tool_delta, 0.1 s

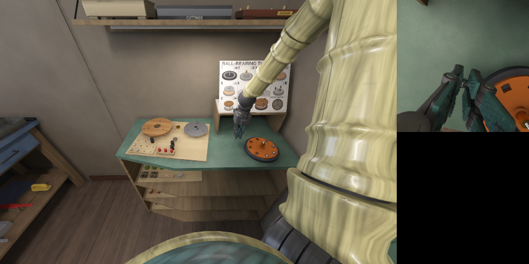R 237 527 631, -2 100 0, 100 2 1, 11. Camera 614, 0 63 78, 100 0 0

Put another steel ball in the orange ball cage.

R507553501499500500489
